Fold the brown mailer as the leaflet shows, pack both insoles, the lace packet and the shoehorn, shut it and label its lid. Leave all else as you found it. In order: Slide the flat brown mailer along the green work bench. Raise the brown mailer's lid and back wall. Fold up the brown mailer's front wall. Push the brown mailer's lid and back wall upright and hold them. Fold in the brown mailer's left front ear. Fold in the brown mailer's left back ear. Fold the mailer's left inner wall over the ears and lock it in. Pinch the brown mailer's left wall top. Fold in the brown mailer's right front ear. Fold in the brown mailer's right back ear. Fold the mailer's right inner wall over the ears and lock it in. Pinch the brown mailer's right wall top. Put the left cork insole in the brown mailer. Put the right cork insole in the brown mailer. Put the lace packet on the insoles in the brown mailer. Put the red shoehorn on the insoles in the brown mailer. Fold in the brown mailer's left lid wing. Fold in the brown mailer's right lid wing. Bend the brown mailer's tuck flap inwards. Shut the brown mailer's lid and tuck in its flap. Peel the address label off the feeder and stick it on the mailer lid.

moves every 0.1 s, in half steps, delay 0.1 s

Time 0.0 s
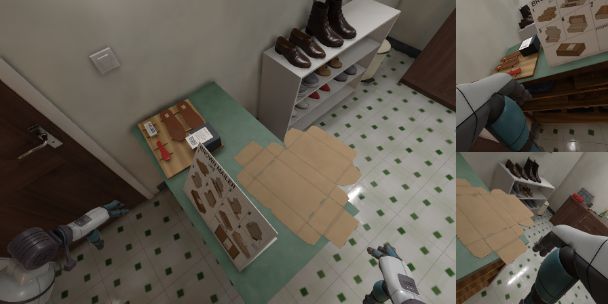C560 R593686251500600500542500591119t521486652i530630654m506630655e618601120 L378704289501600499458499409119t521513652i530370654m506370654e313714191

hold
R500494500 L500496500
R500484500e495480499 L500484500e501490502
R499468498e490460499 L500470500e504478502
R499454498502500499500e487442498 L500456500e504466502
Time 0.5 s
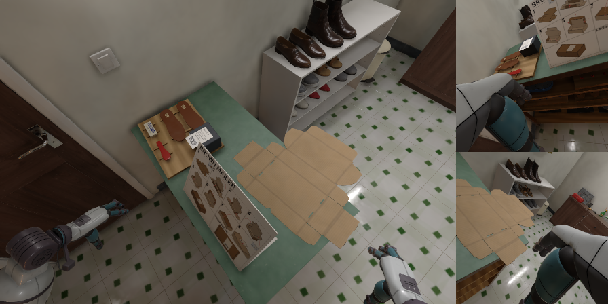C560 R593684251500600500542500591119t521486652i530630654m506630655e617600120 L378702289501600499458500409119t521513652i530370654m506370654e313714191

R499446498e486440497 L499446498e501458506
R500440500e486442497 L499440498e499454510
R501446502e489448497 L500446500500500500500e500456507
R501454502e492450498 L501454502e499460503
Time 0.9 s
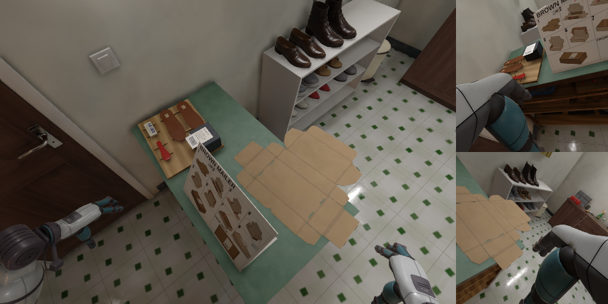C560 R593672251501600501542499591119t521486652i530630654m506630655e615588119 L377691289501600499458500409119t521513652i530370654m506370654e314706193

R500458500e493452500 L501456502e501460502
R500456500e493450500 L500456500e501460502
R500452500e492448498 L500454500e501458502
R500452500e492448498 L500454500e501458502
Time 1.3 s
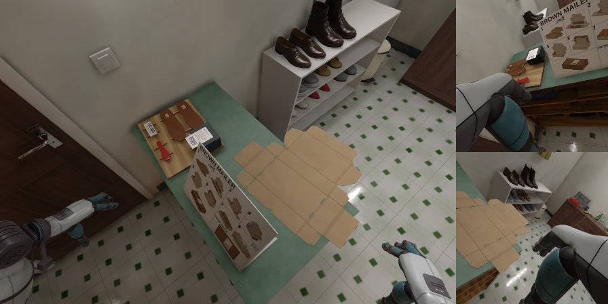C560 R593663251500600501542499591119t521486652i530630654m506630655e613578119 L378681289501600499458500409119t521513652i530370654m506370654e314697194

R500452500e493448500 L500452500e501458502
R500454500e493448500 L500452500e501458502
R500454500e491448501 L500454500e501458502
R500464500e493450504 L500462500e502464499
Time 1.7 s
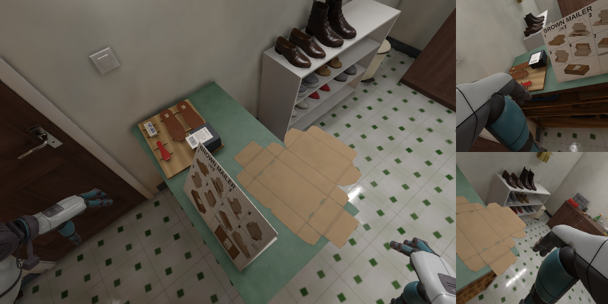C560 R593654251501600501542499591119t521486652i530630654m506630655e612568119 L378672289501600499458500409119t521513652i530370654m506370654e314688195

R500478500e495458508 L500476500e504472495
R501494502498500501500e498476508 Le504486495
L500500500
hold
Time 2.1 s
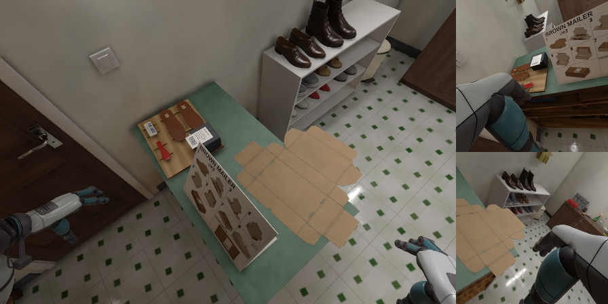C560 R593650251500600500542500591119t521486652i530630654m506630655e611559120 L378668289501600499458500409119t521513652i530370654m506370654e315683194

hold
hold
hold
hold
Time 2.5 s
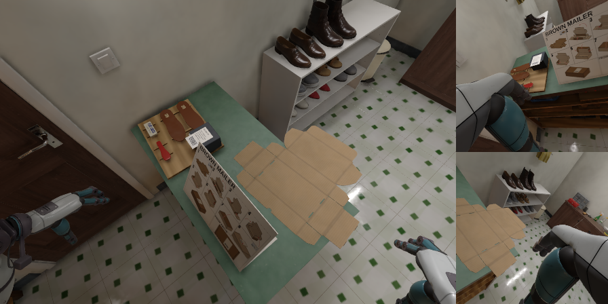C560 R593650251500600500542500591119t521486652i530630654m506630655e611560120 L378668289501600499458500409119t521513652i530370654m506370654e315683194

L503500501
L505500501500502500500
L508500502
L511500503499504498500e505504509
L514500503499506498500e507504512
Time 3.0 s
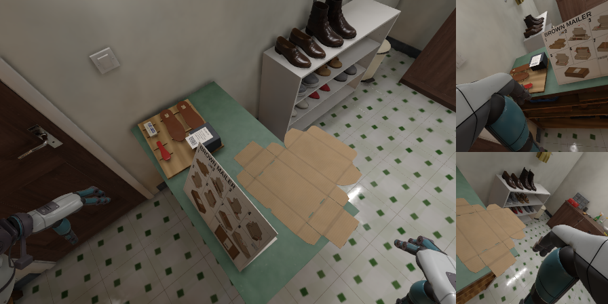C560 R593650251500600500542500591119t521486652i530630654m506630655e611560120 L379668289501600499457500410119t521513652i530370654m506370654e315683194

L519500505499508498500e505504513
L524502504499508498500e504498514
L526502505501508497500e506502515
L529500506501510497500e509504518
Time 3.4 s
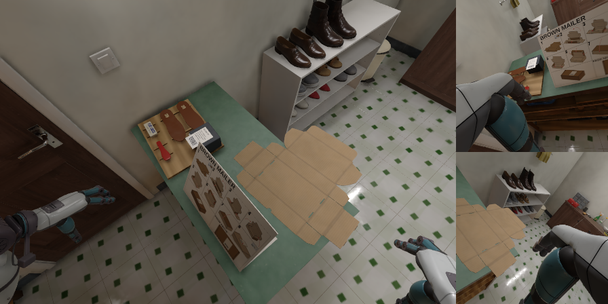C560 R593650251500600500542500591119t521486652i530630654m506630655e611560120 L382668290502600499453500412119t521513652i530370654m506370654e316683197

L532500507500512496500e511504522
L536500506498512497500e508502521
L538500505500514496500e512502523
L541500506500514496500e513502525
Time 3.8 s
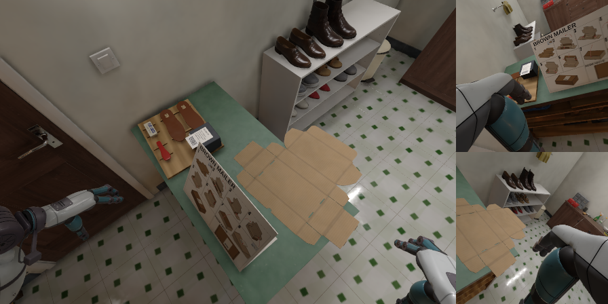C560 R593650251500600500542500591119t521486652i530630654m506630655e611560120 L389668291504600498447500416119t521513652i530370654m506370654e317683201

L545500506500516496500e514502527
L547498505500516496500e515502528
L550498505500518496500e514500531
L551498504500520496500e515498533
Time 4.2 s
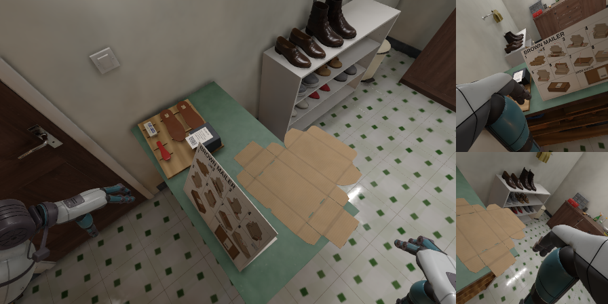C560 R593650251500600500542500591119t521486652i530630654m506630655e611559120 L398668292506600497438501422119t521513652i530370654m506370654e320683207

L553496503500520496500e515496533
L555494502500520496500e515496533
L557494501500520496500e516494535
L557494498500520496500e519494535
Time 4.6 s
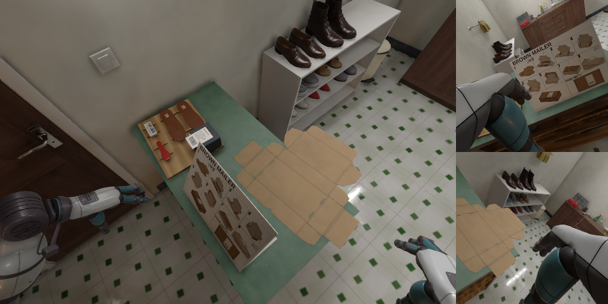C560 R593650251500600500542500591119t521486652i530630654m506630655e611559120 L409667293508600496427503431119t521513652i530370654m506370654e323682214

L557494498500522496500e519494535
L557492498501522495500e519492535
L557492498501522495500e517488536
L557490494501522497500e517486536
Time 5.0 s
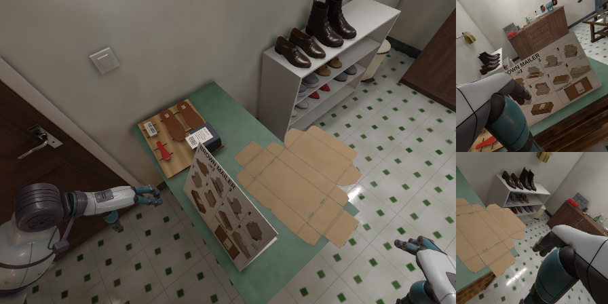C560 R593650251500600500542500591119t521486652i530630654m506630655e611559120 L420666293509599495418505443119t521513652i530370654m506370654e326679221

L557490494501522497500e518484538
L556488492500522496500e519482535
L554490493500522496500e516480535
L551488493501522497500e516476535
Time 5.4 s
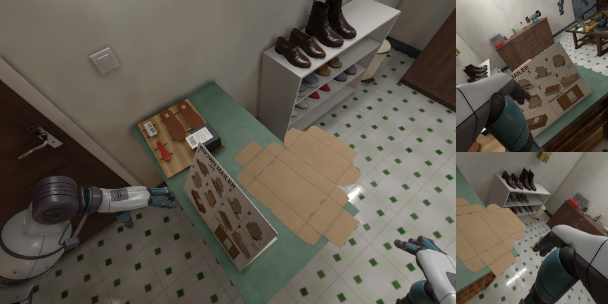C560 R593650251500600500542500591119t521486652i530630654m506630655e611560120 L432664292510599494410506456119t521514652i530370654m506370654e329675229

L550490491501522497500e515476533
L549488489498520497500e514474531
L547490488499520498500e513472530
L544490488499520498500e513470530
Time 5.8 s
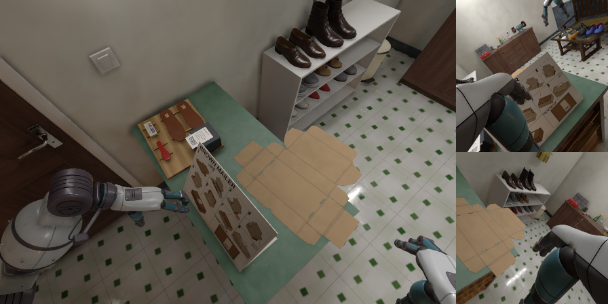C560 R593650251500600500542500591119t521486652i530630654m506630655e611559120 L442662290510599492405507471119t521514652i530370654m506370654e333670236

L542490489501520497500e511468526
L538490489499518498500e508466525
L534490491499518498500e507464524
L533490489499518498500e506464522
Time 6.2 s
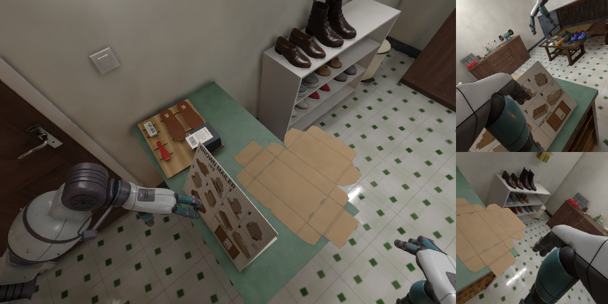C560 R593650251500600500542500591119t521486652i530630654m506630655e611559120 L451660287509599491402507484119t521514652i530370654m506370654e335663242

L531490489499516498500e508462521
L527490491499514498500e507458519
L524492493499514498500e505460516
L521492492499514498500e504460514
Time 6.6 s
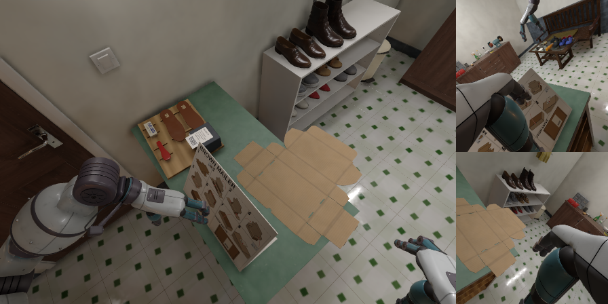C560 R593650251500600500542500591119t521486652i530630654m506630655e611559120 L457658285508599489400507496119t521514652i530370654m506370654e337656247

L518494491498512501500e504460514
L516492492498510501500e503460512
L514492496497510499500e502460511
L512492497499510498500e500462507
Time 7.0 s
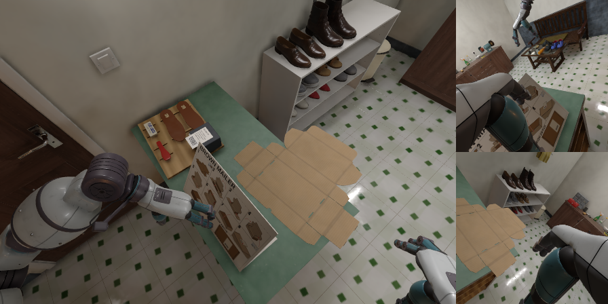C560 R593650251500600500542500591119t521486652i530630654m506630655e611559120 L461656283506599488400507504119t521514652i530370654m506370654e338648250

L509494499499508498500e499462505
L506492499499508498500e498462504
L503496498497506499500e497464502
L503494501497506499500e499464503
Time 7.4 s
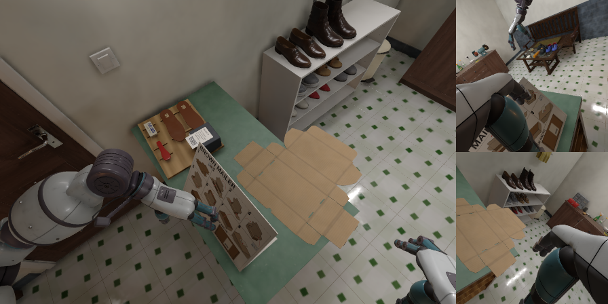C560 R593650251500600500542500591119t521486652i530630654m506630655e611559120 L463655283506599486401507511119t521514652i530370654m506370654e338640251

L501494502497504499500e498466501
L499494503497504499500e495468499
L499496503499504498500e493468497
L498494504499504498500e496470498
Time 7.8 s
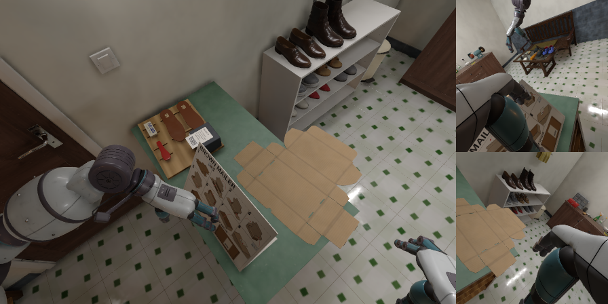C560 R593650251500600500542500591119t521486652i530630654m506630655e611559120 L463654283505599484401508514119t521514652i530370654m506370654e338633251

L496494505e495470496
L496496505e495472496
L496496505497500499500e495472496
L494494506e495480496
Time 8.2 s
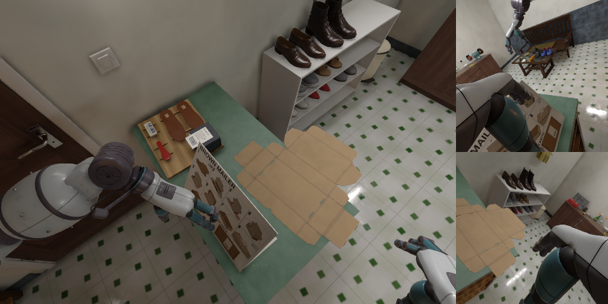C560 R593650251500600500542500591119t521486652i530630654m506630655e611559120 L462653284506598483402508516119t521514652i530370654m506370654e337627251

L492494507499502498500e494478494
L493496504499500498500e494480494
L494494506498500497500e494480494
L494498506e494482494
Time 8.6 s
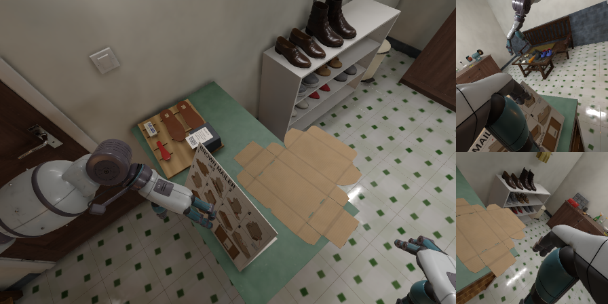C560 R593650251500600500542500591119t521486652i530630654m506630655e611559120 L461651285507598482402509516119t521514652i530370654m506370654e336623250

L492494507e494482494
L492498507e492484495
L491500505499498498500e492492495
L494496506e495490496
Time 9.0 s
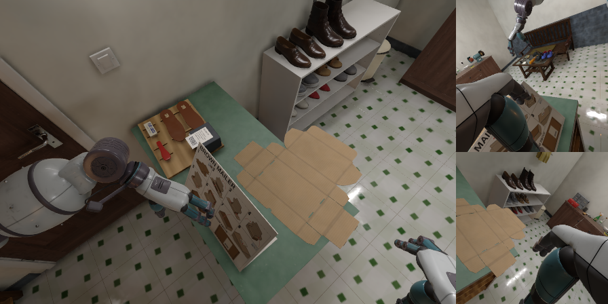C560 R593650251500600500542500591119t521486652i530630654m506630655e611559120 L460651286507598481402511516119t521514652i530370654m506370654e335619249

Re500496500 L495496503e494488494
L495498503499500498500e496488493
L495500503e498492497
L496498505e499496498
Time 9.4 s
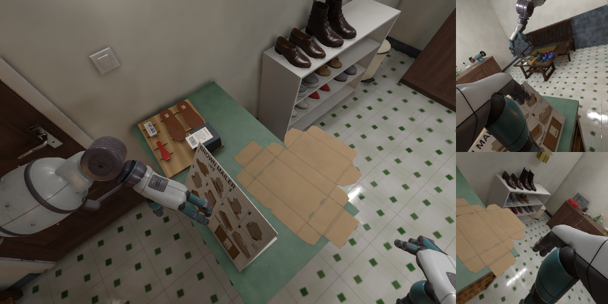C560 R593650251500600500542500591119t521486652i530630654m506630655e611559120 L459651287509598481402512515119t521514652i530370654m506370654e334617247

L498496504e499494498
L497500502500498500500e498492497
L498498501
hold
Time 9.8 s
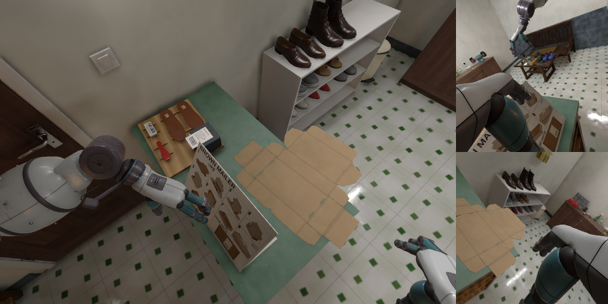C560 R593650251500600500542500591119t521486652i530630654m506630655e611559120 L458650288509598481402512515119t521514652i530370654m506370654e333616247

hold
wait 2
R502498499
R507496496500502500500
R515494494503504501500
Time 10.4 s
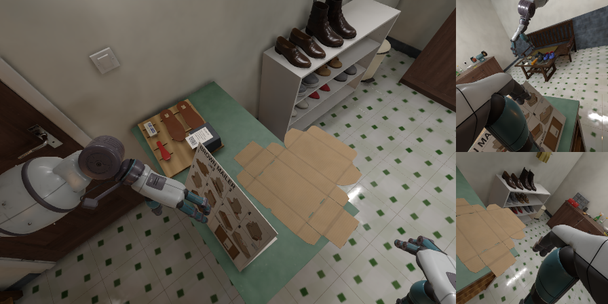C560 R593650251500600500542500591119t521486652i530630654m506630655e611559120 L458650288509598481402512514119t521514652i530370654m506370654e333616247

R522492489503506501500
R528490485501508502500
R535486481501510502500
R542484480502512503500
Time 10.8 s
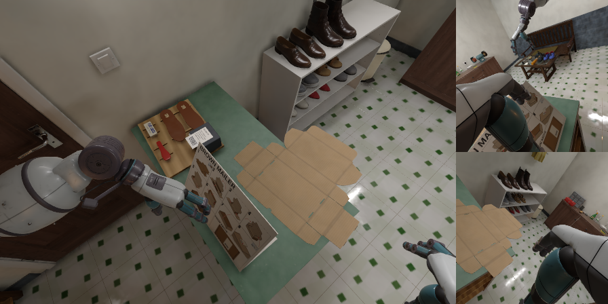C560 R597648249499600502545499589119t521486652i530630654m506630655e612561117 L458650288510598481402512514119t521514652i530370654m506370654e333616247

R547482477504514502500e504508460
R551482472505516504500e503510459 L500500500
R555482467505518504500e505514453
R557482463504518507500e507522449
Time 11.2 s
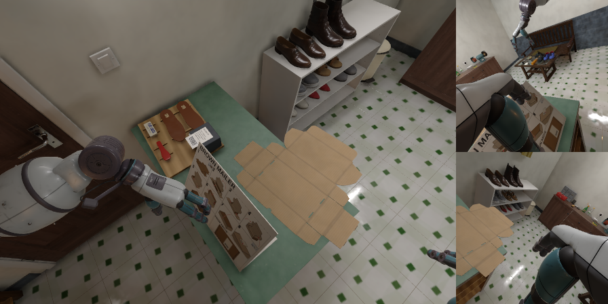C560 R606645245497600504553498585119t521486652i530630654m506630655e613563109 L458650288510598481402512514119t521514652i530370654m506370654e333616247

R560484460504518507500e508524447
R560486457504520507500
R561488454505520509500
R560492452504522511500e508540444
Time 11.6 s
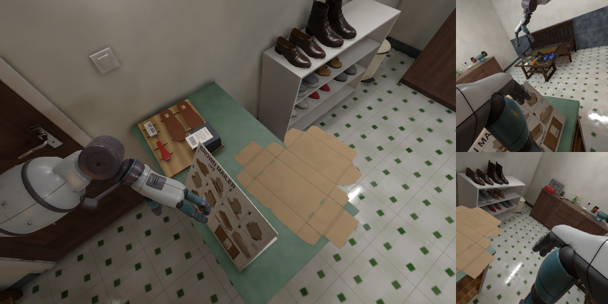C560 R618641237493599508564498577119t521486652i530630654m506630655e615568098 L458650288510598481402513514119t521514652i530370654m506370654e333616247

R559494451505522513500e507542445
R556498450505520513500e507544445
R555504451504520514500
R551510453505520516500
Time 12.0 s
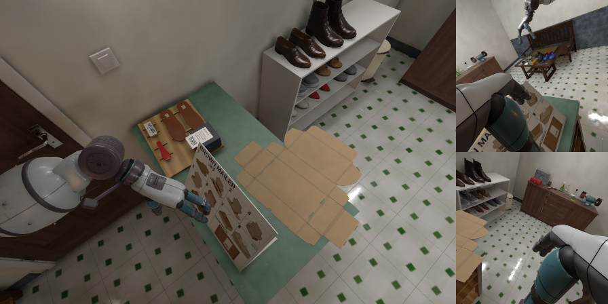C560 R629640227485598514575501567119t521486652i530630654m506630655e617578086 L458650288510598481402513514119t521514652i530370654m506370654e333616247

R546516456504520519500
R539520460505518520500
R532524464505516520500
R526528470505514520500
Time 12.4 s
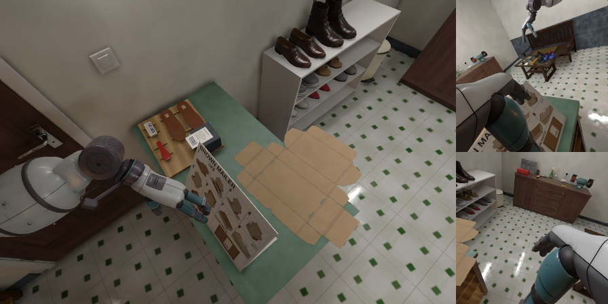C560 R639643218475595521582509556119t521486652i530630654m506630655e619591077 L458650288510598481402512514119t521514652i530370654m506370654e333616247

R519530477504514523500e511574479
R514534485503512524500e512574488
R508538493503510524500e513578499
R500540500502506522500e513582502
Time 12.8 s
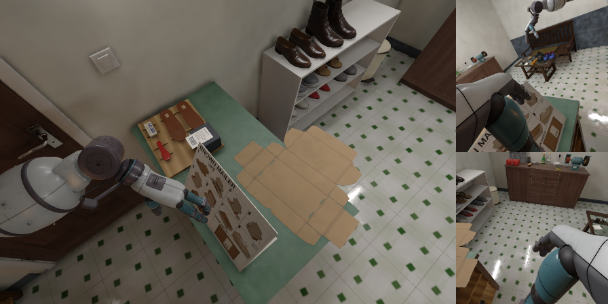C560 R642648214463589527585521548119t521486652i530630654m506630655e621607072 L458650288510598481402512514119t521514652i530370654m506370654e333616247

R494538506503504521500e512580509
R491534512503500521500
R488532519501496521500
R486532523500492519500e514576536
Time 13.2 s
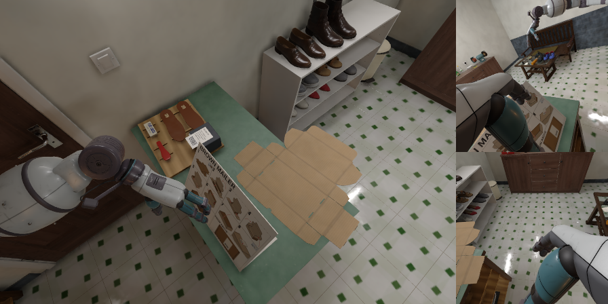C560 R641655215450581531582533547119t521486652i530630654m506630655e624622073 L458650288510598481402512514119t521514652i530370654m506370654e333616247

R484530528501490518500e512562535
R483522531502488515500e511550542
R478520534502486515500e511554545
R474516539501486513500e510546548
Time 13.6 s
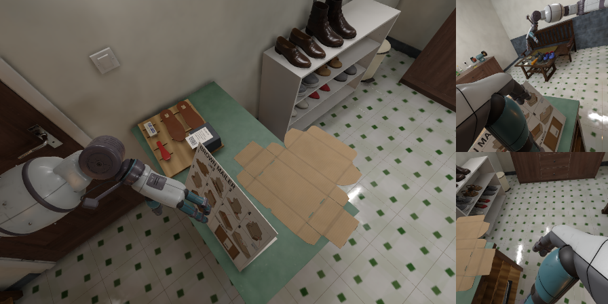C560 R638661220439574527574542552119t521486652i530630654m506630655e626635080 L458650288509598481402512514119t521514652i530370654m506370654e333616247

R471514541500484512500e509540550
R467510543500484512500e509536553
R466506544502484511500e508532556
R466504544501484509500e507526554
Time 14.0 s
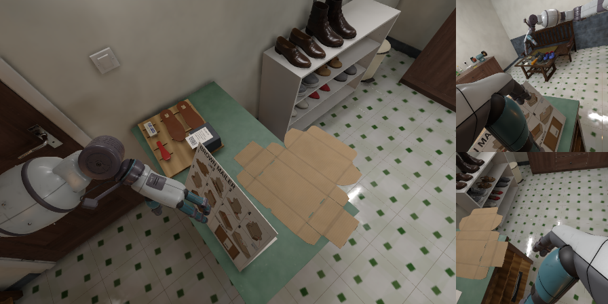C560 R631663228430568521564548560119t521486652i530630654m506630655e628644091 L458650288509598481402512514119t521514652i530370654m506370654e333616247

R465500542501482509500e506520557
R465496542501484506500e505516555
R464494540501484506500e504512554
R466494537500484504500e504508549
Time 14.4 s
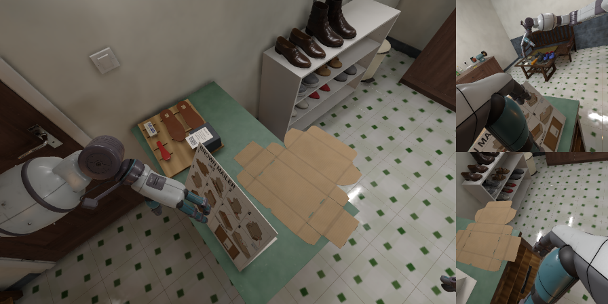C560 R624663236424564512554551567119t521486652i530630654m506630655e629648102 L458650288509598481402512514119t521514652i530370654m506370654e333616247

R468492536500486504500e503506547
R468492533500486504500e502504546
R469490530501488502500e501502541
R471488526501488502500e501500537
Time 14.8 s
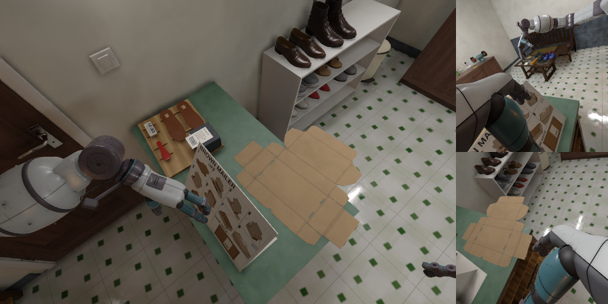C560 R617662243421561504545553572119t521486652i530630654m506630655e630650112 L458650288509598481402512514119t521514652i530370654m506370654e333616247

R477490523501490502500e501498532
R480490521501490502500e501496532
R482492517500492500500e500496528
R485494514498494501500e500498519
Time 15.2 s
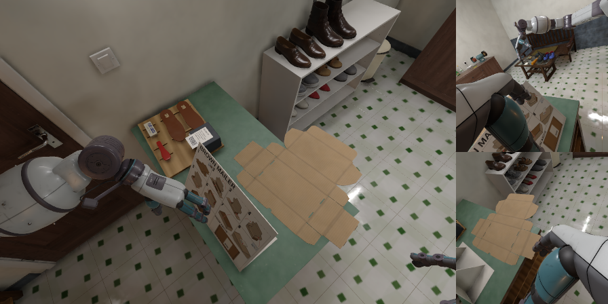C560 R612660248420560498538553576119t521486652i530630654m506630655e630649119 L458650288509598481402512514119t521514652i530370654m506370654e333616247

R487494510500496500500
R492496507
R497498502500498500500
hold
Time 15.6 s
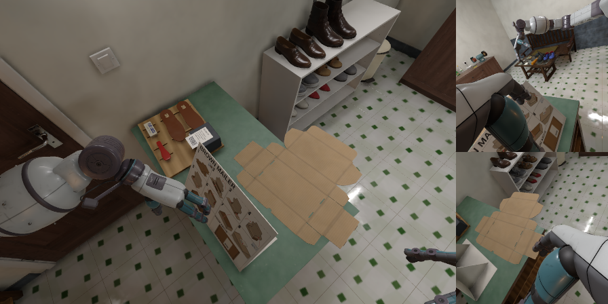C560 R609659250420560495536553577119t521486652i530630654m506630655e630649123 L458650288509598481402512514119t521514652i530370654m506370654e333616247

R500500500
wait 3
B501501499
B503504497
B506508494
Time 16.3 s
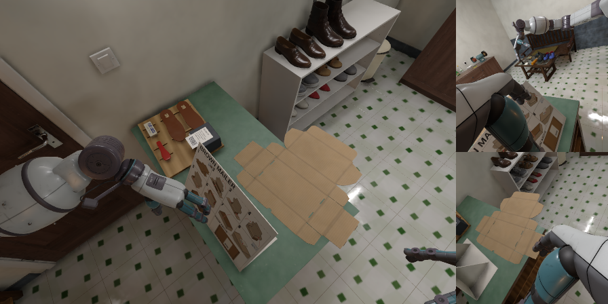C560 R609659250420560495535553577119t521486652i530630654m506630655e630649123 L458650288509598481402512514119t521514652i530370654m506370654e333616247

B509512490
B512516487
B514520484
B517523481
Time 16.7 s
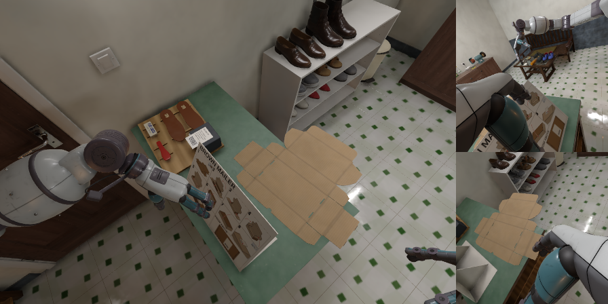C560 R610658250420560497537553576119t521486652i530630654m506630655e627649124 L459650292509598481402512517119t521514652i530370654m506370654e334616255

B520526478
B523529476
B524532474
B526534472
